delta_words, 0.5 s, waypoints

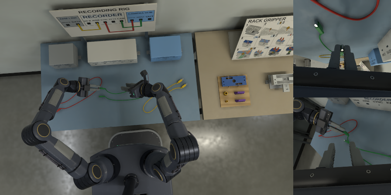R -113 1137 186, -78 60 20, 59 59 55, 29. L -300 1301 206, 71 71 6, 13 -21 97, 8. Base. Camera 1378, 0 99 11, 100 0 0

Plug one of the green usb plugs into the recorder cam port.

R left 53 down 40 away 15 tipaway 0 L right 58 up 83 away 18 tipaway 35 cw 32 tipright 13 close 8 B500500500
